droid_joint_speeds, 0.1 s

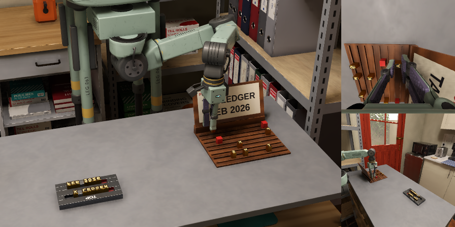R joints -91 102 72 123 70 99 57, 560 175 60, 0 0 -100, -100 3 0, 16. Torso joints 598. Base. Camera 1943 -467 998, -81 29 -51, 34 94 0

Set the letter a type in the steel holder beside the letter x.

[0.27, 0.18, -0.15, -0.07, -0.23, 0.04, -0.28, 0.90, 0.000, 0.000, 0.000, 0.00]
